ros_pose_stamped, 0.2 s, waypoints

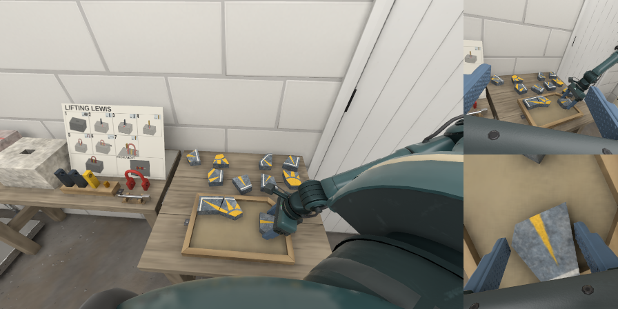R 290 -305 801, 30 26 -92, 65 -76 0, 74. L 344 265 1223, 36 -93 -9, -93 -37 4, 110. Base. Head -32 42. Camera 100 -44 1374, 63 -39 -67, -53 -85 0
right_pose: {position: {x: 0.2897, y: -0.3053, z: 0.8007}, orientation: {x: -0.919, y: -0.337, z: -0.192, w: 0.072}}
right_gripper: {position: 0.0745}
left_pose: {position: {x: 0.3436, y: 0.2649, z: 1.2232}, orientation: {x: 0.617, y: -0.404, z: 0.551, w: 0.390}}
left_gripper: {position: 0.1100}
base: {forward: 0.0000, left: 0.0000, turn_left: 0.000}
head: {pan: -0.557, tilt: 0.733}

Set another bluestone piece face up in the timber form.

right_pose: {position: {x: 0.2901, y: -0.3066, z: 0.8167}, orientation: {x: -0.920, y: -0.338, z: -0.189, w: 0.069}}
left_pose: {position: {x: 0.3436, y: 0.2649, z: 1.2233}, orientation: {x: 0.617, y: -0.404, z: 0.551, w: 0.390}}
head: {pan: -0.554, tilt: 0.733}
